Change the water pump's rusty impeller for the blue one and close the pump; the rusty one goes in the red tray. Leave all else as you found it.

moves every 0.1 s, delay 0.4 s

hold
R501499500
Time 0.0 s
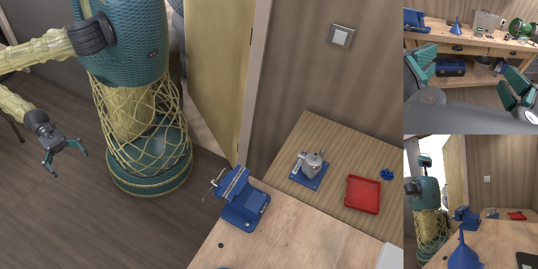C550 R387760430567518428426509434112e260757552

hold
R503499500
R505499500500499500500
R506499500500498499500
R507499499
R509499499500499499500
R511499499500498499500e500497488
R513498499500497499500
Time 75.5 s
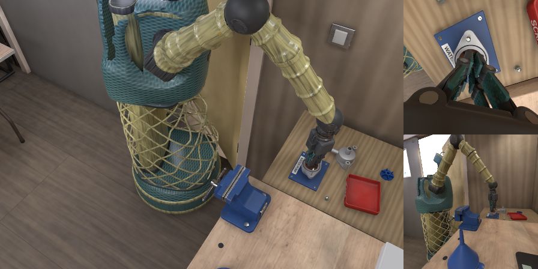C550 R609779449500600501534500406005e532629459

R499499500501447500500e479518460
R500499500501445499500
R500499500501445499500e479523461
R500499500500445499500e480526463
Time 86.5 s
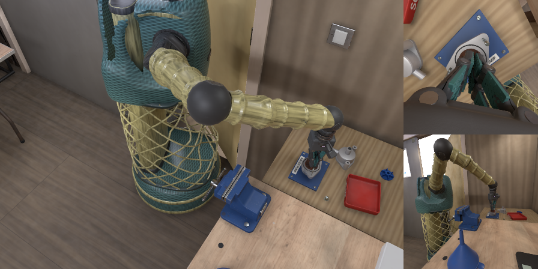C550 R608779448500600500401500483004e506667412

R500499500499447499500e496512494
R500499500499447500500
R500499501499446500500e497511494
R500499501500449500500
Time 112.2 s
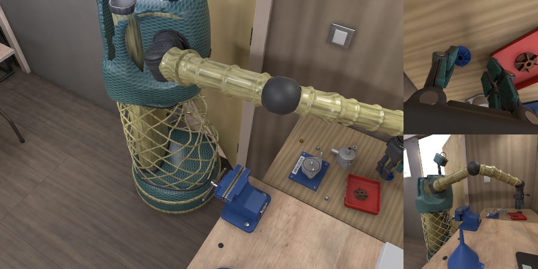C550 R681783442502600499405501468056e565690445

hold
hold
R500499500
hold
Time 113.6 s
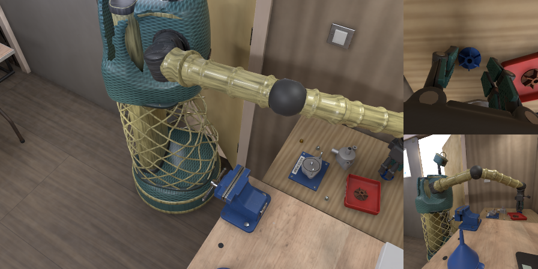C550 R683789444500600500426500432056e568695446

R500499501
hold
R500500500500500500460
R500500500500500500460
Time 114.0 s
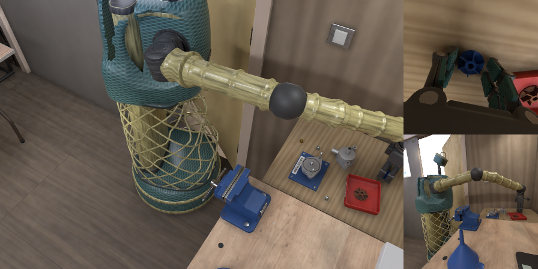C550 R683793445500600500431500427056e568698446

R499499501500500500460
R499499501500500500490
R499498501500501500490e497501497
R497489500500503500490
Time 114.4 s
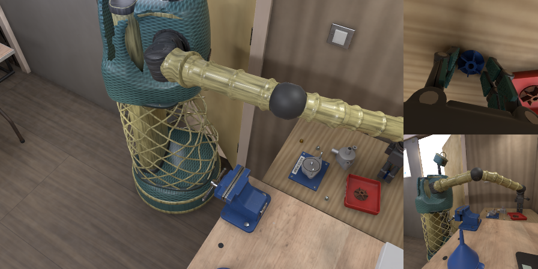C550 R683793444500600500431500427043e568698446

R493478500500507500500
R481469502500512500500
R468468503500516500500
R459471502500518500500e464464475
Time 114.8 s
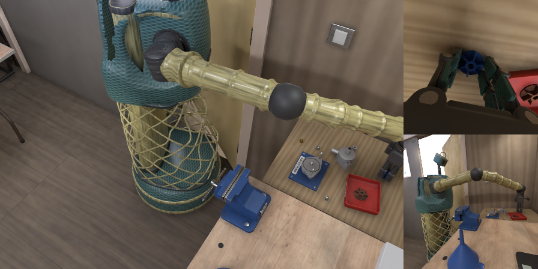C550 R682792445500600500430500429043e567697445

R454476502501519500500
R452480503501519501500
R451482503501519501500
R450483504501519501500e460474481
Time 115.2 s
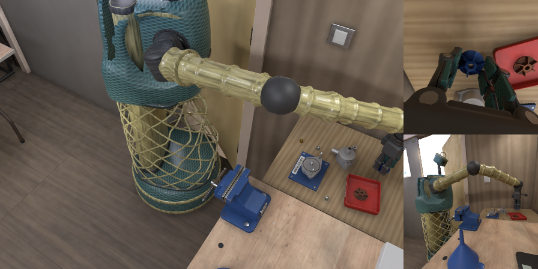C550 R671779445501600499416501446043e556682437

R449484503501519501500e459478481
R449486503501519501500e459479484
R450488503501519501500e459480486
R449490503500520502500e459482487
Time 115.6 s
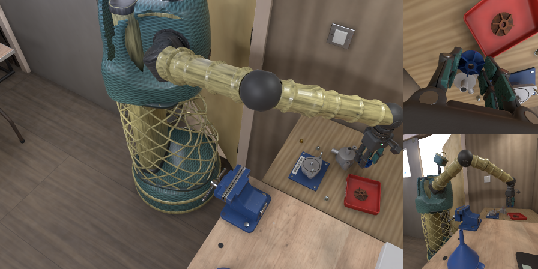C550 R650771446502600500404501472043e538669428

R449492503500520502500
R451498503501518501500
R456504503501516501500
R469512502500514501500e480498493
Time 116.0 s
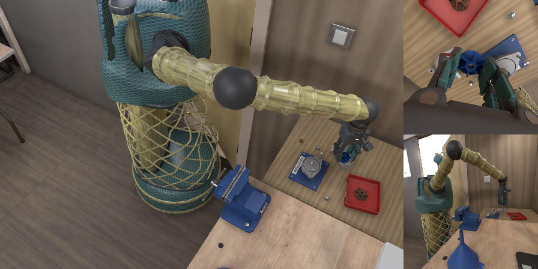C550 R628766447501600500400501501043e519660421

R482517502500511501500
R492521501
R498520500500502500500
R500512500
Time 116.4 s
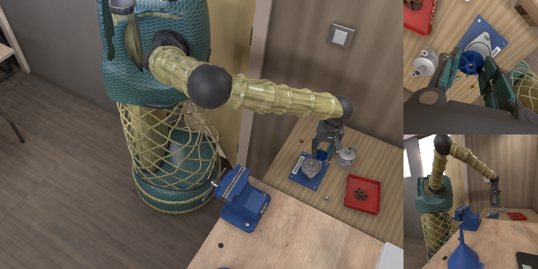C550 R610767448501600500403501525043e506657417

R500503501500500500500
hold
hold
hold
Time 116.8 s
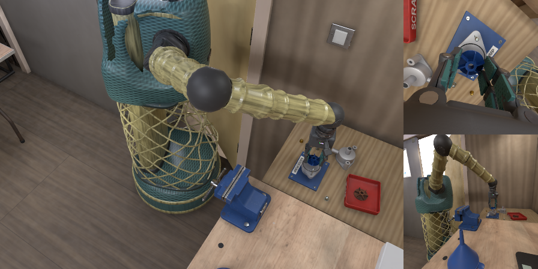C550 R608775448500600500405500530043e507658417

R500501501
R500502502
R500504501
R500505501
R500506500
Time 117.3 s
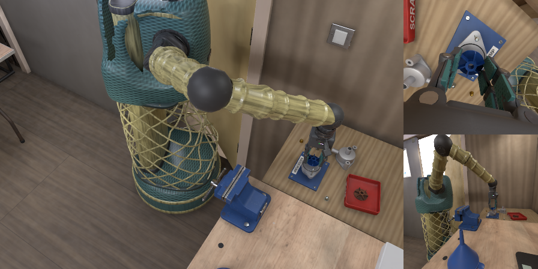C550 R608775448500600500405500530043e507658417

R500505500
R500505501
R500505501
R500505501
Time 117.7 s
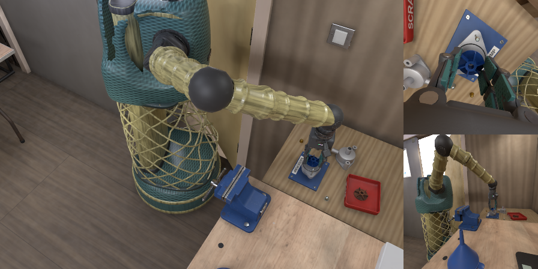C550 R608778448500600500405500530043e509659417

R499505500e501505498
R499505500
R499505500
R499504500
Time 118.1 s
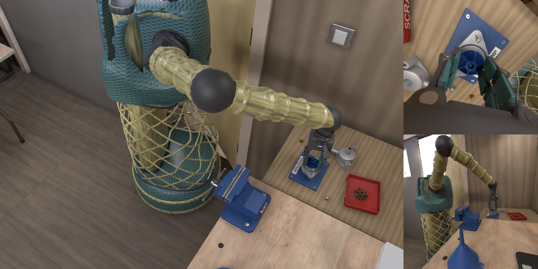C550 R608780449500600500405500530043e510660417

hold
hold
R500500500
hold
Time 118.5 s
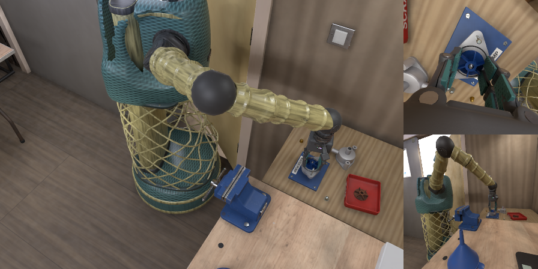C550 R608782449501600500405501530043e510661417

hold
hold
hold
hold
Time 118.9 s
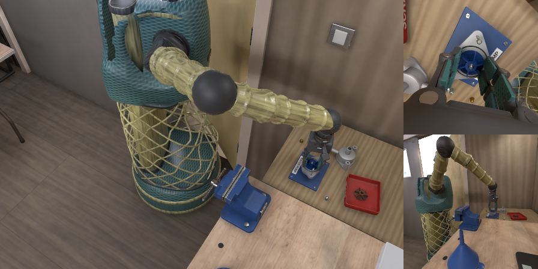C550 R608782449500600500405500530043e510661417

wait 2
R500500500500500500511
R499501500
R499501501500499500500
R500498501
R500484501
R500470501
R500464504500491500500e486491500
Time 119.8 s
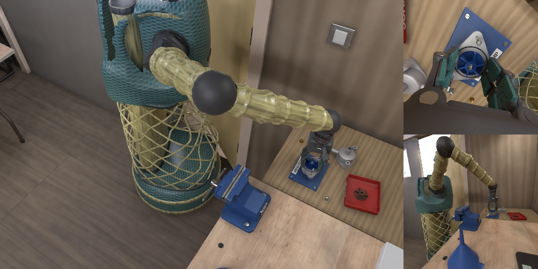C550 R608782448500600500404500529054e510661417

R499466508499481500500e488496498
R500477518499473500500e495498499
R499489529500467500500e504500501
R499502540500459500500e513504503
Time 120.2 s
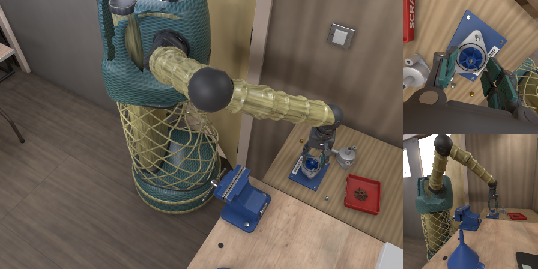C550 R608772449501600501403500524054e506658417

R499511547499453500500e521507504
R499519549499450500500e526510505
R499524546500449500500e527512505
R498530541501450500500e529516505
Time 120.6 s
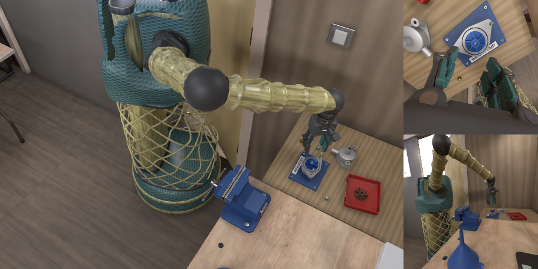C550 R608766460501600500403501475054e507658417

R498534534501452500500e528519504
R499531521500462500500e521519501
R500525510500473499500
R500514504501485499500
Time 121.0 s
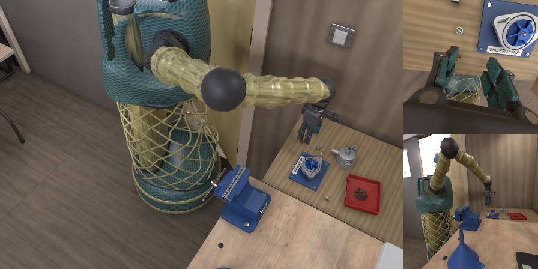C550 R607777480500600500447500415054e519663420

hold
hold
hold
R500507500500501500472
